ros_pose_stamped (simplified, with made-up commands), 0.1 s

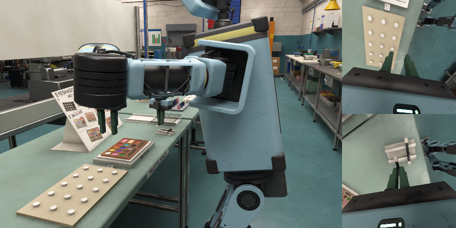R 368 -260 71, 0 0 -100, -98 20 0, 6. L 343 276 201, 0 0 -100, -100 0 0, 30. Base. Camera -92 965 467, 30 -92 -26, -95 -31 0
right_pose: {position: {x: 0.3675, y: -0.2602, z: 0.0711}, orientation: {x: -0.634, y: 0.774, z: 0.001, w: 0.001}}
right_gripper: {position: 0.0062}
left_pose: {position: {x: 0.3425, y: 0.2759, z: 0.2013}, orientation: {x: -0.707, y: 0.707, z: -0.002, w: 0.001}}
left_gripper: {position: 0.0304}
base: {forward: 0.0000, left: 0.0000, turn_left: 0.000}

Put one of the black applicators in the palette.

right_pose: {position: {x: 0.3691, y: -0.2016, z: 0.0841}, orientation: {x: -0.647, y: 0.762, z: 0.000, w: -0.003}}
right_gripper: {position: 0.0061}
left_pose: {position: {x: 0.3430, y: 0.2764, z: 0.2008}, orientation: {x: -0.708, y: 0.707, z: -0.002, w: 0.000}}
base: {forward: 0.0000, left: 0.0002, turn_left: 0.000}
